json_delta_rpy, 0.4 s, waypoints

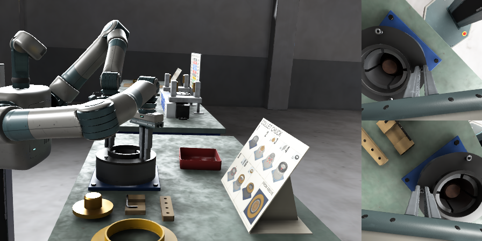R 554 -64 117, -1 0 -100, -82 57 0, 12. L 389 52 117, 0 0 -100, -88 47 0, 11. Base. Camera 757 -1365 520, -6 98 -20, 100 7 5

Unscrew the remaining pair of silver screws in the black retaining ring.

{"right": {"position": {"x": 0.9, "y": -0.1, "z": 0.5}, "rotation": {"roll": -0.1, "pitch": 0.0, "yaw": -36.7}, "grip": 0.21}, "left": {"position": {"x": 0.3, "y": 0.2, "z": -0.7}, "rotation": {"roll": 0.0, "pitch": 0.1, "yaw": -36.3}, "grip": 0.20}, "base": {"forward": 0.0, "left": -0.1, "turn_left": 0.0}}
